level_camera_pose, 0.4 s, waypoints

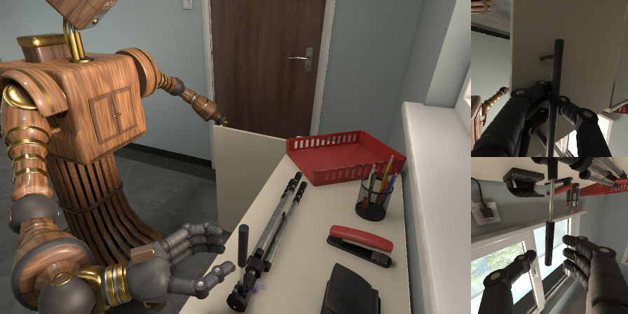R -33 374 345, 95 -5 31, -31 0 95, 43, tips 0 -31 145, 23 29 146, 0 29 146, -23 29 146. L -63 688 1400, 12 24 -96, 99 0 12, 0, tips 0 7 144, 23 6 143, 0 -8 148, -23 10 140. Camera 911, -1 48 88, 100 1 0
R492594336595495531469500595043t500500500i500500500m500500500r500500500 L484672600512524404599500512000t500500500i500500500m500500500r500500500

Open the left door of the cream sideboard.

R499593339595495531469500595029t500508500i500493500m500493500r500493500 L484672601512524404599500512036t500524499i500474503m500478497r500469505
